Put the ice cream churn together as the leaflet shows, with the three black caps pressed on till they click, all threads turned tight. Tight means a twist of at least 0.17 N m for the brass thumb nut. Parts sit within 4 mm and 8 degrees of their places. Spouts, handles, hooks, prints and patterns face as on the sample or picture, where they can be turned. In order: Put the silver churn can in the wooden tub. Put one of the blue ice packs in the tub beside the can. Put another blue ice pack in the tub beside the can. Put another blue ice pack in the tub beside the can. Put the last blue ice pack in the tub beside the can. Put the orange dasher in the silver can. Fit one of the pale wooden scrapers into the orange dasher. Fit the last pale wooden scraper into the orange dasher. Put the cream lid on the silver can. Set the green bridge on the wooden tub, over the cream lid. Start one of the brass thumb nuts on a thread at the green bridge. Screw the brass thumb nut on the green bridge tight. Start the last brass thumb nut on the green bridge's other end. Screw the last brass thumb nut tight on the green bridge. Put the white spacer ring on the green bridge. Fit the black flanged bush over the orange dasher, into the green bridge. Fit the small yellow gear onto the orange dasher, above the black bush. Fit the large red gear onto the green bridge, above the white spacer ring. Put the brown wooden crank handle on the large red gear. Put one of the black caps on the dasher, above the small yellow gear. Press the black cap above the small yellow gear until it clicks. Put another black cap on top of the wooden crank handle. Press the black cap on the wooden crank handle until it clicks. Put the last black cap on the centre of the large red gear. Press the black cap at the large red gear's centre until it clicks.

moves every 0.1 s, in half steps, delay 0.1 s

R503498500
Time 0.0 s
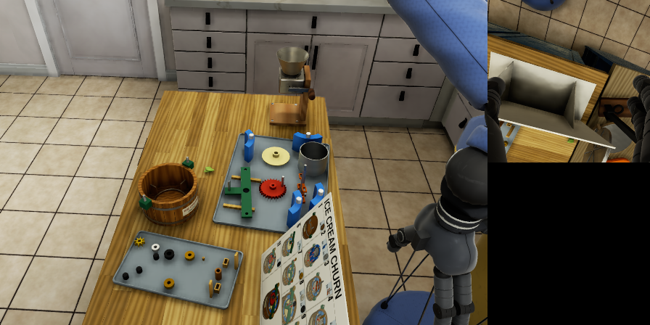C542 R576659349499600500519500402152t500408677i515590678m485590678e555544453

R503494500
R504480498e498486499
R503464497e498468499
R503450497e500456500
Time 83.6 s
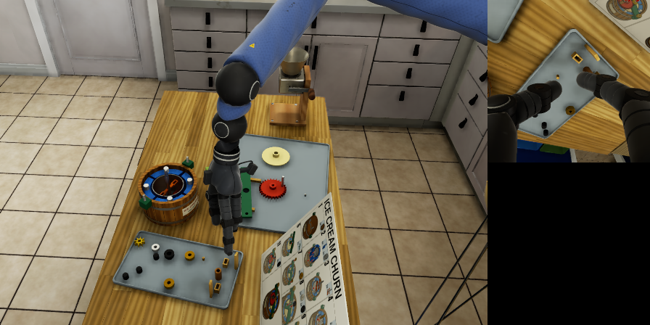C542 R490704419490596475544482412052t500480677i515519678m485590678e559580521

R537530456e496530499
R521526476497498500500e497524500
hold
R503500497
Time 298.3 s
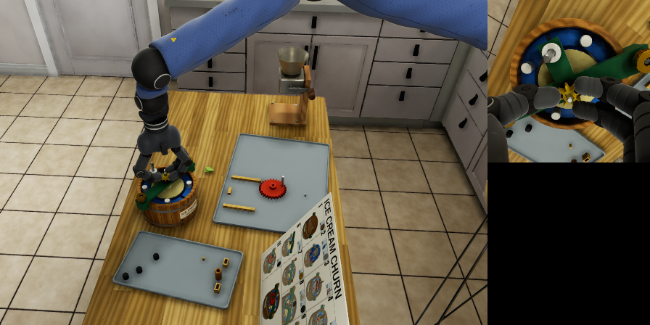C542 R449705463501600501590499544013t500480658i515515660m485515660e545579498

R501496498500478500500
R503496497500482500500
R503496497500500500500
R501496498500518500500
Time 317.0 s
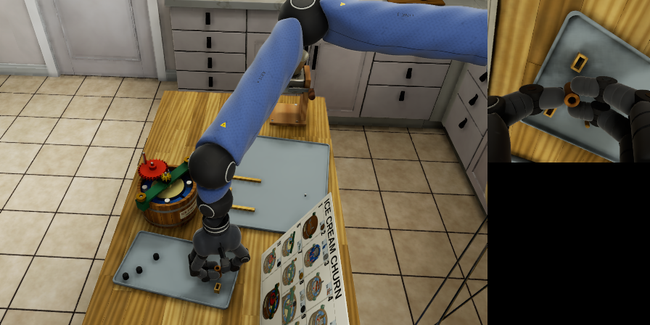C542 R487727403500600500402500480003t500485658i515511660m485510660e539602488

R461446556500498500500t500505498m500496498
R444438576500496500500
R435438587500494500500i500494497e514454530
R434436588500492500500t500506497e512440520
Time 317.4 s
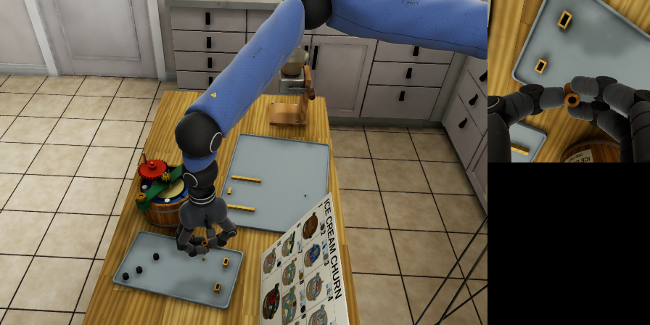C542 R478716416500600500402500478002t500486658i515511660m485510660e541595494

R434436588502492501500e509426508
R433434590502492501500m500496498e507440504
R434436588502492501500e507458504
R434436591502492501500e504470501
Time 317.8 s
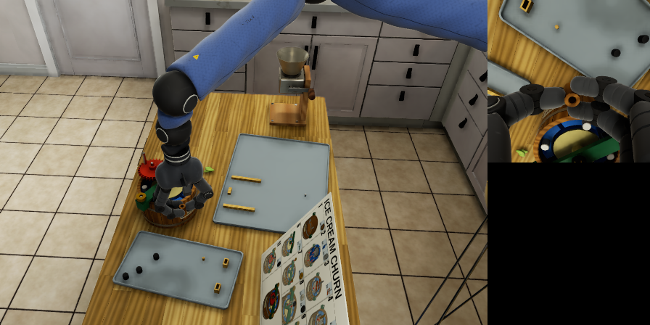C542 R463703435500600500404500472002t500486658i515511660m485510660e544581497

R434438591502492501500e501470493
R433440592502494501500m500495498
R431442591502494501500t500506497i500493497
R431448591502492501500
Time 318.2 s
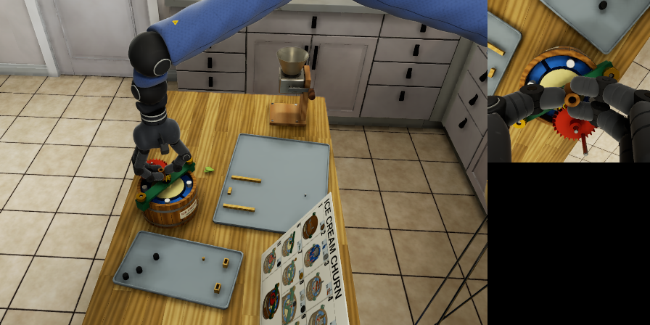C542 R449691455500600499406500467002t500486658i515511660m485509660e545573498

R435458589
R441472583502496501500
R456492562
R473508535
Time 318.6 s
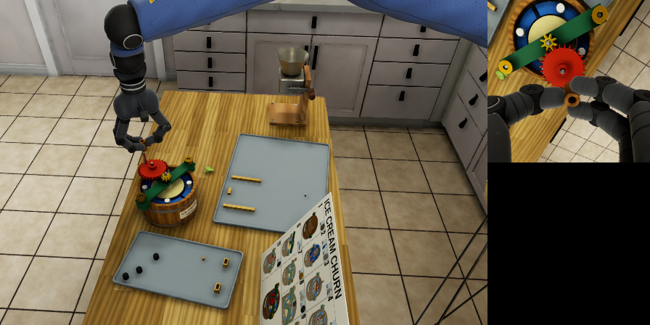C542 R435684474501600499407500463002t500486658i515511660m485509660e542572491

R488514514
R498510506503500503500
hold
R504500498
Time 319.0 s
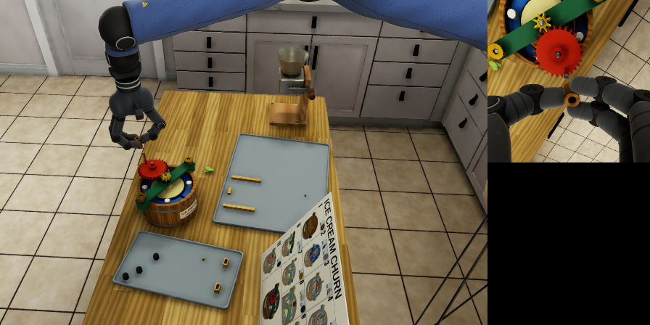C542 R432686478500600500407500463002t500486658i515511660m485509660e540576488

hold
hold
hold
hold
hold
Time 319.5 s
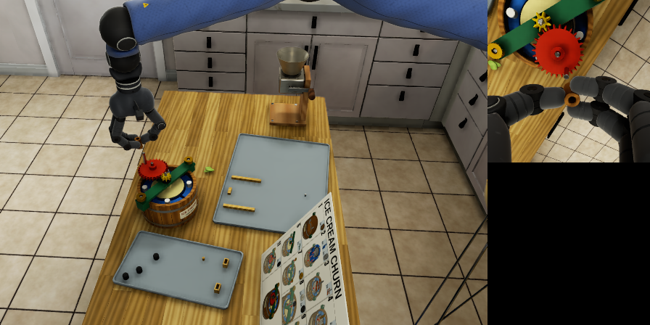C542 R432687478500600500407500463002t500486658i515511660m485509660e540576488

hold
R504496498
R505496497
R505496497
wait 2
R505500497
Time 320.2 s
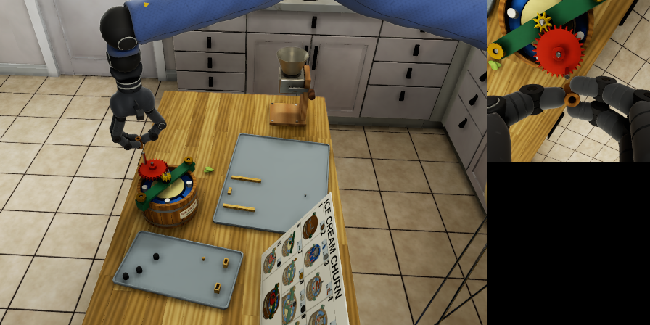C542 R432687478500600500407500463002t500486658i515511660m485509660e541576488

R509502495497500503500
R511504493496500505500e506504515
R511502493496500505500
R511502491496500505500
